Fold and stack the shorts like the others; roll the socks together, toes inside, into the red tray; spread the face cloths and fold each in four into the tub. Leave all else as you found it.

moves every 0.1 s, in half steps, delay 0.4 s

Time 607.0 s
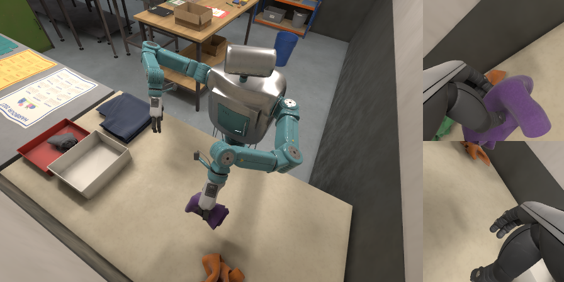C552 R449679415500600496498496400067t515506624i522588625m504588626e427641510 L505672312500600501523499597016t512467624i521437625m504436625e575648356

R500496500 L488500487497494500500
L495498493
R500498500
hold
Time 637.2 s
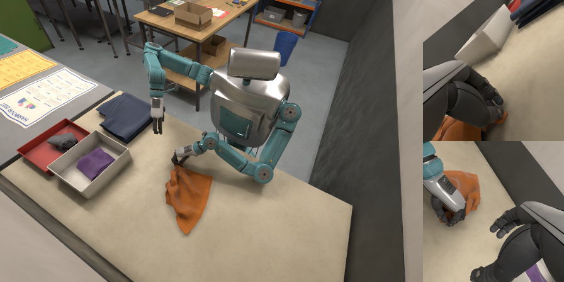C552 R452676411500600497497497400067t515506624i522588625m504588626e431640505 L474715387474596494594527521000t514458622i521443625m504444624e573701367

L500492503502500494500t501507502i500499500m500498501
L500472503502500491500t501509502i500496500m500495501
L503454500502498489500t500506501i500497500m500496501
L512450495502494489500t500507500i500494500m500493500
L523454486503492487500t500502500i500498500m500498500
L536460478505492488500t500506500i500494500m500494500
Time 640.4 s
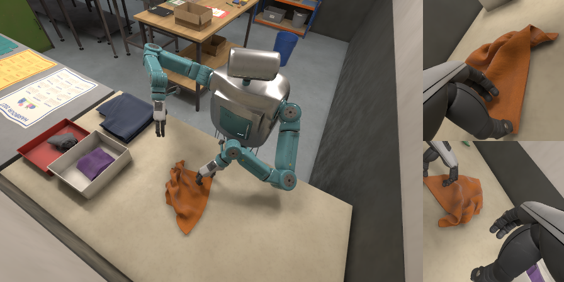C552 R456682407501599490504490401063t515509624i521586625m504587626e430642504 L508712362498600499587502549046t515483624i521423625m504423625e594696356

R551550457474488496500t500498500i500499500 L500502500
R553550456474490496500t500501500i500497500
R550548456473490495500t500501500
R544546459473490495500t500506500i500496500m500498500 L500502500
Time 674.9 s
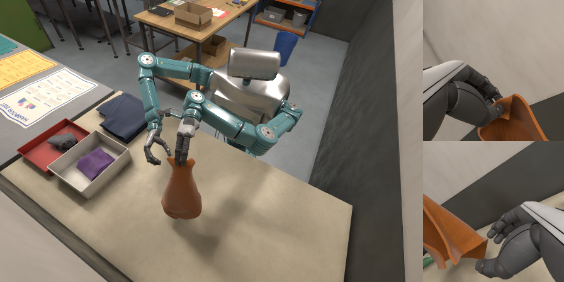C552 R461679368571526435432500426039t515520624i521574626m504574625e428643482 L485627333489563423492577564001t514457622i522441626m504441626e555638365

hold
R501500499500502500500
R505500497t500498500i500501500m500501500
R514500494499504499500
R521502492499506499500i500502500m500501500
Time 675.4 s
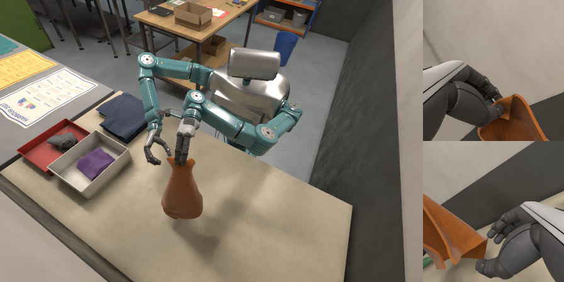C552 R461679368571526435432500426039t515520624i521574626m504574625e428643482 L485627333489563423492577564001t514457622i522441626m504441626e555638365

R523500489499508499500m500501500
R525500487499508499500t501498500i500502500m500502500
R526500486497508497500
R526502486498510496500t500498500i500502500m500502500
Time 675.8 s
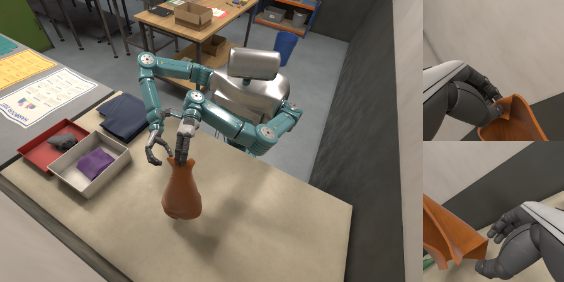C552 R464679367569525432430500429042t514518624i521575626m504575625e428641479 L485627333489563423492577564001t514457622i522441626m504441626e555638365

R529502486498510496500
R527502484499510499500t500498500
R525502484499508499500
R525500484499506499500t500499500
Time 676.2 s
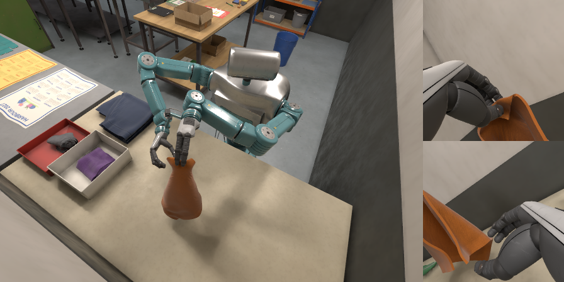C552 R468679364566523428426500433045t515517624i521577626m504577625e430638474 L485627333489563423492577564001t514457622i522441626m504441626e555638365

R523500480
R520500475
R514500472
R510500474
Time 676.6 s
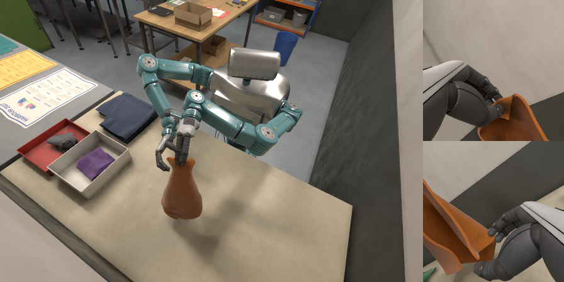C552 R473680361561521424422500438047t515515624i521578626m504578626e432636466 L485627332489563423492577564001t514457622i522441626m504441626e555638365

R508500475
R506498478
R503500484
R501500490
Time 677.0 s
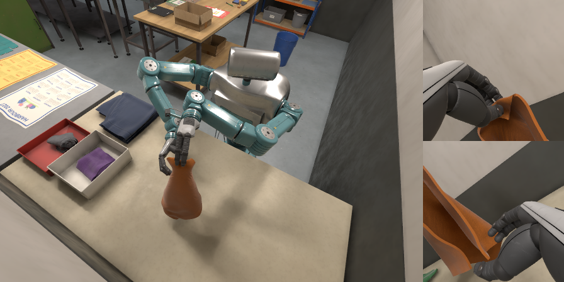C552 R477680355561521423421500438048t515515624i521578626m504578626e435635458 L485627333489563423492577564001t514457622i522441626m504441626e555638365

R501500496
hold
hold
Rt500503500i500497500m500497500
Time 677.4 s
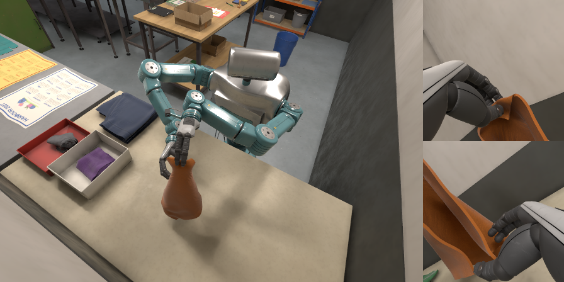C552 R478679351561521423422500438048t515515624i521578626m504578626e437635455 L485627333489563423492577564001t514457622i522441626m504441626e555638365

R500498500t500504500m500498500e504496496
R500498497t501511499i499493499m500496499e503494497 Le503496500
Rt500504500i500496500m500496500e503498497
R501496499t500504500i500495500m500495500
R500500497t499505500i500494500m500493500
Rt500509500i500495500m500490500
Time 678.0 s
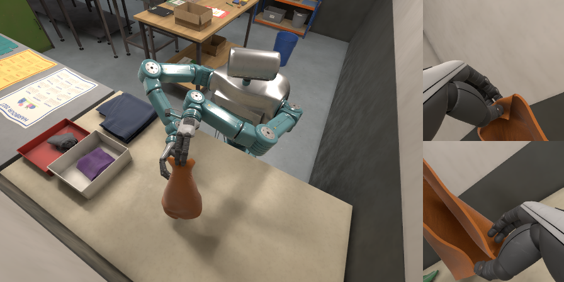C552 R478679351561521423421500438043t515518624i521575626m504576625e437635454 L485627333489563423492577564001t514457622i522441626m504441626e555638365

R500500497t500504500i500495500m500495500
Rt500505500i500496500m500495500
Rt500503500i500495500m500495500
R500500500t500504500i500495500
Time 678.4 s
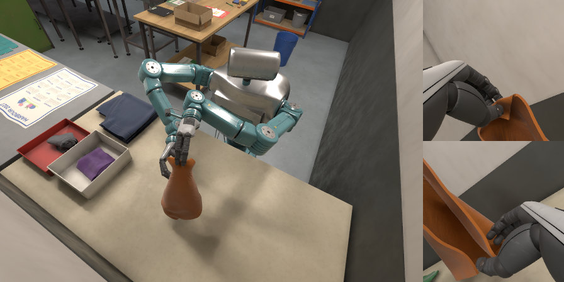C552 R478679350561521423421500438029t515525624i521568625m504569625e437635454 L485627332489563423492577564001t514457622i522441626m504441626e555637365

Rt500504500i500495500m500495500
Rt500504500i500496500
Rt500506499i500496499m500498499
Rt500501500i500499500m500499500
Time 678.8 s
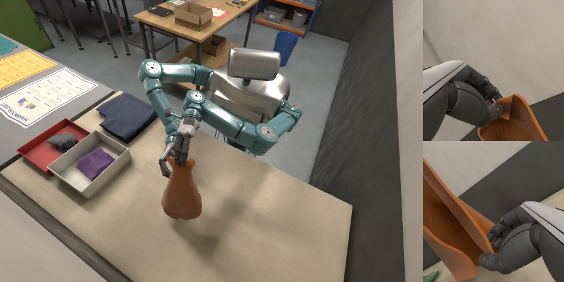C552 R478679350561521423421500438019t515530624i521564625m504563625e438635454 L485627333489563423492577564001t514457622i522441626m504441626e555637365

Rt500504499i500497499m500498499
Rt500501500i500499500m500498500
Rt500503500i500496500m500496500
Rt500503501m500496501
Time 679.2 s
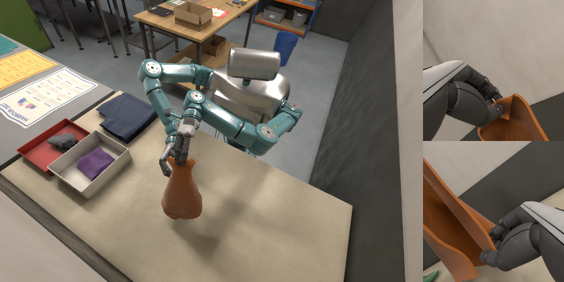C552 R478679350561521423421500438009t515535624i521558625m504558625e438635454 L485627333489563423492577564001t514457622i522441626m504441626e555637365

Ri500496500m500496500
Rt500504500i500495500m500495500
Rt500507500m500495500
Ri500493499m500495500
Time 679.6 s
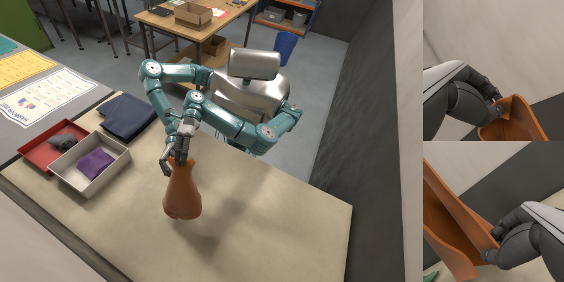C552 R478679350561521423421500438004t515537624i521556625m504556625e438635454 L485627333489563423492577564001t514457622i522441626m504441626e555637365

Rt500504498
Rt500514495i499489496m500495497
Rt501524491i498484494m500492496
Rt502531488i497481492m501491495
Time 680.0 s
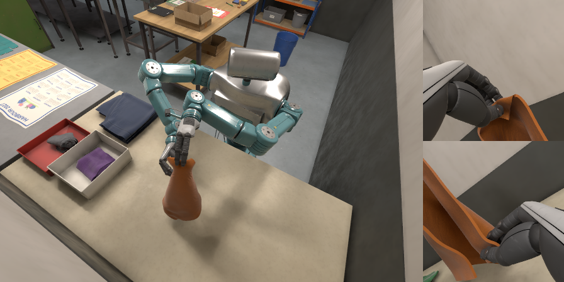C552 R478679350561521423421500438000t516538626i521554626m504552626e438635454 L485627333489563423492577564001t514457622i522441626m504441626e555637365

hold
Rt502530488
hold
hold
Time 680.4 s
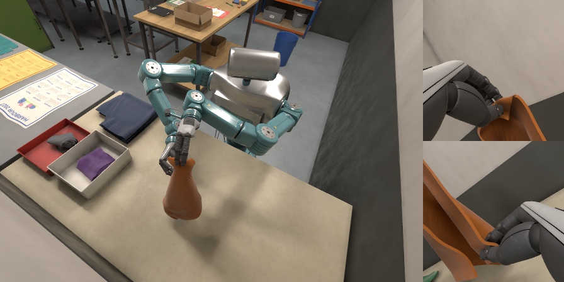C552 R478679350561521423421500438000t516538626i522552626m504549625e438635454 L485627333489563423492577564001t514457622i522441626m504441626e555637365

hold
hold
hold
hold
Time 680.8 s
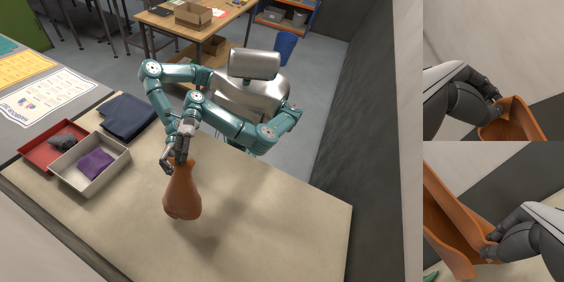C552 R478679350561521423421500438000t517539626i523552626m505548625e438635454 L485627333489563423492577564001t514457622i522441626m504441626e555637365

hold
hold
hold
hold
hold
